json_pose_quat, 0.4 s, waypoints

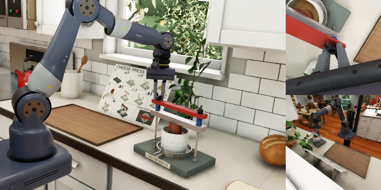R 508 -201 233, 0 0 -100, -59 81 0, 17. Base. Camera -503 -894 539, 77 59 -24, 62 -78 7
{"arm": {"position": [0.508, -0.201, 0.233], "rotation": [0.001, -0.311, 0.950, -0.001], "gripper": 0.017}, "base": [0.000, 0.000, 0.000]}

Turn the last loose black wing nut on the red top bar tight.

{"arm": {"rotation": [0.000, -0.209, 0.978, -0.001], "gripper": 0.000}}
